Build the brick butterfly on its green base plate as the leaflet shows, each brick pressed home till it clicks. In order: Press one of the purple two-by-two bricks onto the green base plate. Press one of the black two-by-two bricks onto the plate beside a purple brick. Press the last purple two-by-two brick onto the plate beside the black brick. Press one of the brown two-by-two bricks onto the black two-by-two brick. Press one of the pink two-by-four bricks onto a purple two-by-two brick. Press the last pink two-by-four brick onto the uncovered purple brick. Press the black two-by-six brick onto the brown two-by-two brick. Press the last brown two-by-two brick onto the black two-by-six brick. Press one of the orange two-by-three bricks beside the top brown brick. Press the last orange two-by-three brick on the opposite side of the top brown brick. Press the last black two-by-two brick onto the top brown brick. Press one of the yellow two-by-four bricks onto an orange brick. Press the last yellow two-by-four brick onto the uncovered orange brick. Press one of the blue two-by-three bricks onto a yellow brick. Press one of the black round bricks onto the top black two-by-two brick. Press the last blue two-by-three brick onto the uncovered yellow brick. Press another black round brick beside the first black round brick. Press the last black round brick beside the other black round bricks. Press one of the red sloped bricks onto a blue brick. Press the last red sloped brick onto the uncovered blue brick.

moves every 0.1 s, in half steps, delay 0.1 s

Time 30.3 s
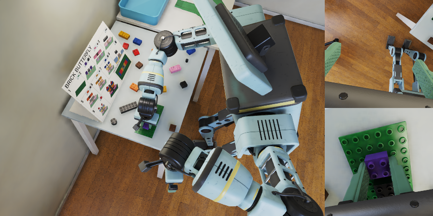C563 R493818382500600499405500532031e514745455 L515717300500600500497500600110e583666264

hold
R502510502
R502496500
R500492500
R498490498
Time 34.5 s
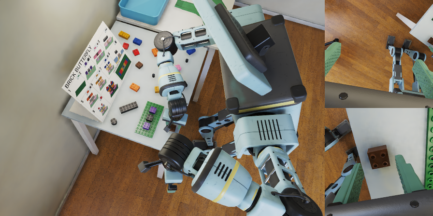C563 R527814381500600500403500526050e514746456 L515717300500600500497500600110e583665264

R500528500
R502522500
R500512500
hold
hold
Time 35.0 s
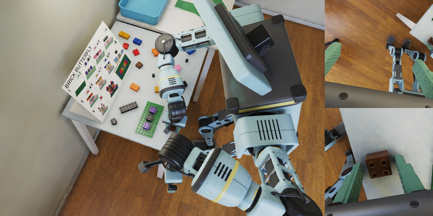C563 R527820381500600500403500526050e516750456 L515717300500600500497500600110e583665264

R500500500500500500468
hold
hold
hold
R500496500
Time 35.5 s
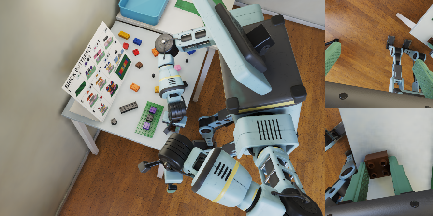C563 R527820381500600500403500526031e516750456 L515717300500600500497500600110e583665264

R500476500
R493456503
R464446515500502500500
R435446527500504500500
R415454535500504500500
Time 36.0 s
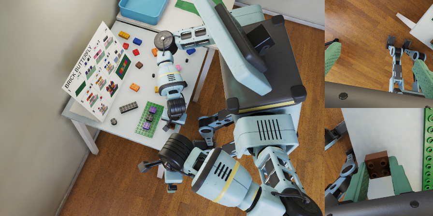C563 R524812383500600500404500527031e514745458 L515717300500600500497500600110e583665264

R410464538500504500500
R408478537500506500500
R413492534
R442518522500502500500
R475538511
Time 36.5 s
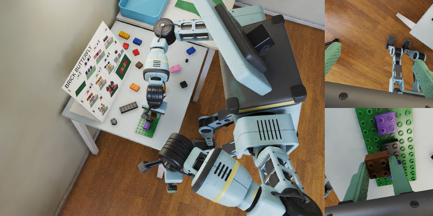C563 R500804392500600500405500531031e513738467 L515717300500600500497500600110e583665264

R495532503
hold
hold
R502508500500502500500
R502516500
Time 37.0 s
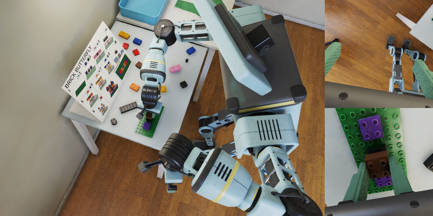C563 R497809394500600500405500531031e513740467 L515717300500600500497500600110e583665264

R502516500
R500512500
R500510500
R500510500
R500510502
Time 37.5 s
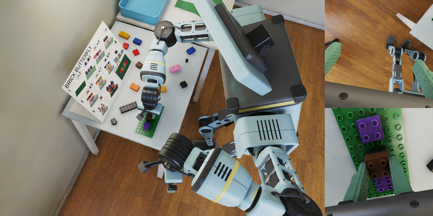C563 R497813394500600500405500532031e514742467 L515717300500600500497500600110e583665264

R502514502
R501520504
R501522504
R501520504500500498500
hold
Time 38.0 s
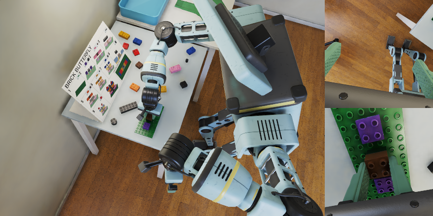C563 R497814394500600500405500532031e514743467 L515717300500600500497500600110e583665264

hold
R502512502
R502504500500500500500
hold
R502502500500500500516
hold
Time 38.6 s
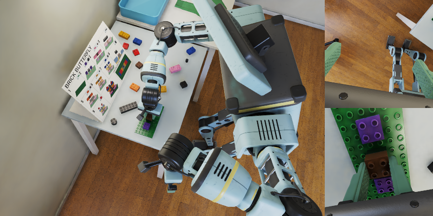C563 R497814394500600500405500532031e514743467 L515717300500600500497500600110e583666264

hold
hold
R500496502
R503474507
R506450518500504500500e493468521
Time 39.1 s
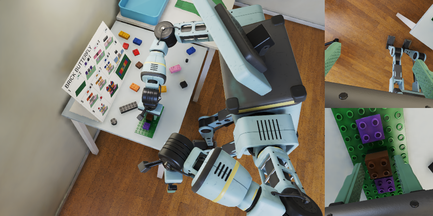C563 R498814394500600500405500532047e514743467 L515717300500600500497500600110e584665264

R523454552500516500500
R539470592500526498503
R547484613500532498500
R549492615500532500500
R551498613500532500500
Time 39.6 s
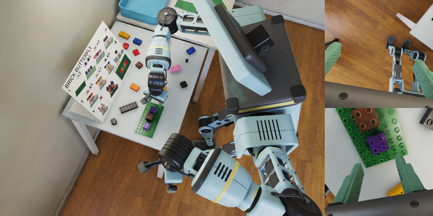C563 R505804411500600500412500547050e518737486 L515717300500600500497500600110e584666264

R549500613502532498500e565486604
R549502613502532498500e574484600
R549504613500532500500e587482597
R551508613500534498500
R549510611500534498500
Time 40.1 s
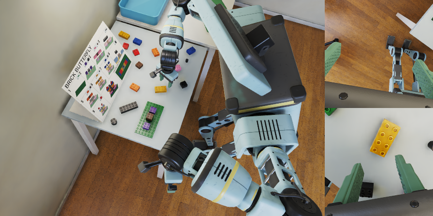C563 R518804442500600500430500571050e538734515 L515717300500600500497500600110e583666264

R549514611500532500500
R546518606500530500500
R537528584502526498500
R523534554502520498500
R509524524500510500500
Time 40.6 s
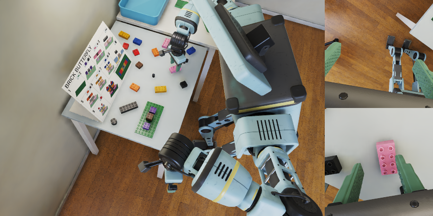C563 R531809470500600500454500589050e567728533 L515717300500600500497500600110e584666264

R502508509
hold
hold
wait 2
R500500498
R498500498
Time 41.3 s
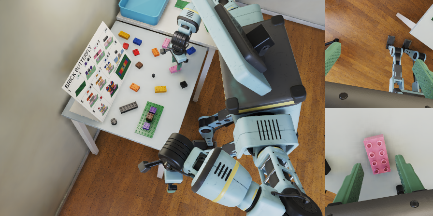C563 R532812474500600500458500591050e570728534 L515717300500600500497500600110e583666264

hold
hold
hold
R500508500
R500518498
R500528498
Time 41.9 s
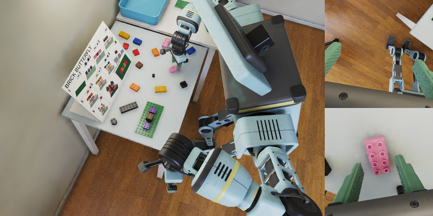C563 R532813474500600500458500591050e570728534 L515717300500600500497500600110e583666264

R500532500
R500528500
R500520500500500500468
R500510500
hold
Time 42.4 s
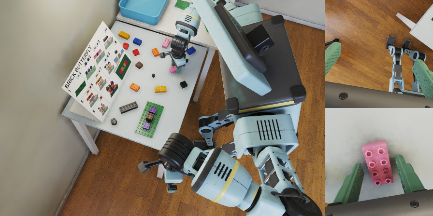C563 R532820473500600500458500591047e567731533 L515717300500600500497500600110e583666264

hold
R500496500
R498476498
R492454488500498500500
R479446455500486500500e462494488
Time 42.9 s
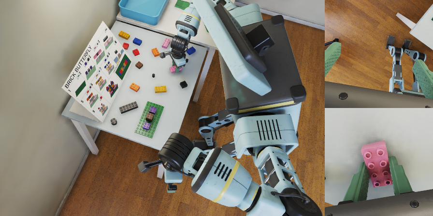C563 R532818473500600500458500591031e568730533 L515717300500600500497500600110e583666264

R466452421500474500500e421506468
R455462404502468500500e398514451
R454470400500466500500e395516438
R454474400500466500500
R454476400500466500500
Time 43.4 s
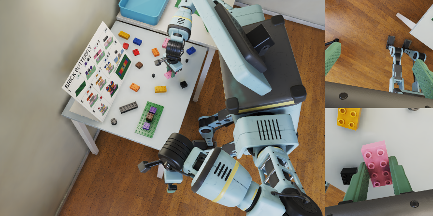C563 R523806453500600500438500579031e548732523 L515717300500600500497500600110e583666264

R453478398498466500500
R453480396498466500500
R455484396500466502500e426496406
R455488398500468502500
R455494398500468500500
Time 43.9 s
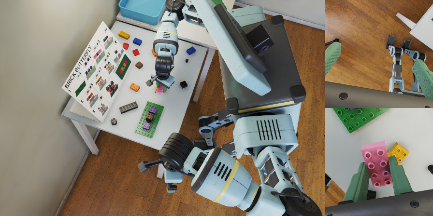C563 R510800425500600500416500555031e524734500 L515717300500600499497501600110e583666264

R455504404500468500500
R471526436498476502500
R488542473498484502500
R497532495
R498512500
